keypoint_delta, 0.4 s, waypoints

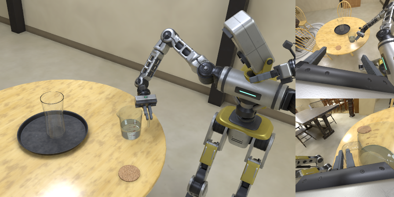R 76 979 1294, 23 43 -87, -97 2 -24, 10. L 438 553 1003, -79 55 29, 52 33 79, 110. Camera 1852, 4 55 83, 100 -7 0

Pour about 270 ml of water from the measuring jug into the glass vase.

R501473501488500496507499501 L501500500
